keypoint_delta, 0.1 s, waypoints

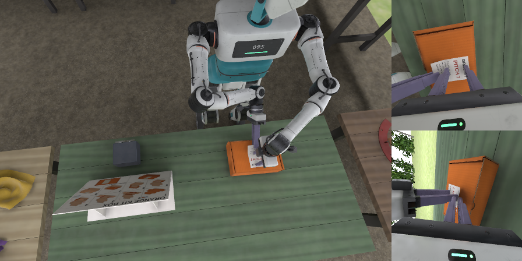R 309 947 280, 7 58 -81, -6 82 58, 8. L 315 961 217, 0 100 1, 9 1 -100, 48. Base. Camera 1053, 1 94 35, 100 -1 0

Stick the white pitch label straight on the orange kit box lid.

R499500503502492494501505504 L502505500500499503500500494 B500500500
